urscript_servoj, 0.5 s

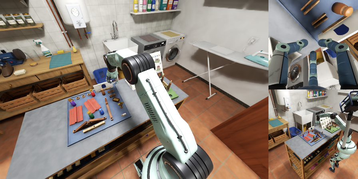R joints -3 44 64 0 54 -18, 673 40 135, 21 1 -98, 91 36 20, 30, tips 0 -23 146, 19 11 147, -20 11 147. Torso joints 292. Base. Camera 41 171 684, 60 -33 -73, -48 -87 0
servoj([-0.0591, 0.7600, 1.1170, -0.0083, 0.9380, -0.3117])
rq_move(202)
set_thumb([0.000, -0.023, 0.146])
set_index([0.019, 0.011, 0.147])
set_middle([-0.020, 0.011, 0.147])
set_torso([0.292])
set_base([0.000, 0.000, 0.0000])

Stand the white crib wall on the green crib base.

servoj([-0.1657, 0.9932, 0.6625, -0.0200, 1.0775, 0.1761])
set_index([0.020, 0.012, 0.147])
set_middle([-0.020, 0.012, 0.147])
set_base([0.000, 0.000, 0.0001])
